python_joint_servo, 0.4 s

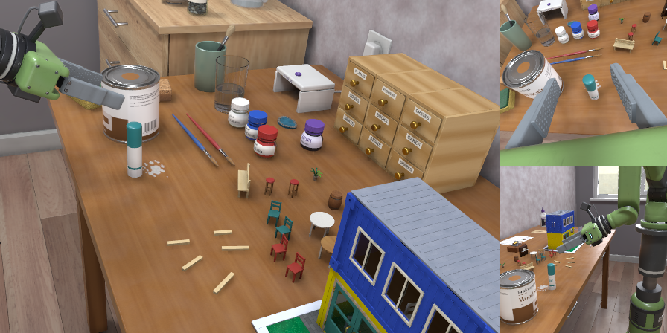R joints -55 44 139 76 -75 24, 357 210 165, 88 -2 -47, -2 -100 0, 70. Camera 75 -467 497, 55 64 -53, 80 -60 11
arm.servo_j([-0.966, 0.775, 2.426, 1.332, -1.313, 0.426])
arm.gripper.move(0.070)

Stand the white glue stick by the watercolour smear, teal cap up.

finish()
